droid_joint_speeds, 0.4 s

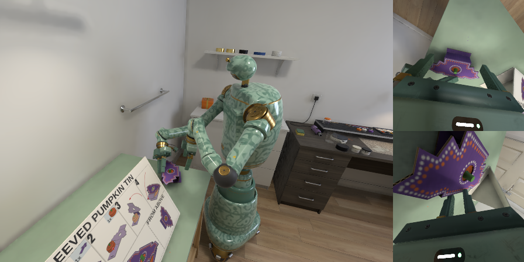R joints 51 -14 -35 56 79 -79 14, 530 177 49, 1 78 -63, -63 49 60, 21. L joints 57 42 -58 132 106 -136 126, 399 170 106, 21 0 -98, -3 100 0, 110. Torso joints 299. Base. Camera 467 942 657, -13 -89 -43, -99 11 7

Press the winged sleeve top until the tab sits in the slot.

[0.03, -0.02, 0.01, -0.06, 0.01, 0.01, -0.04, 0.83, 0.00, 0.00, 0.00, 0.00, 0.00, 0.00, 0.00, 0.00, 0.000, 0.000, 0.000, 0.000]
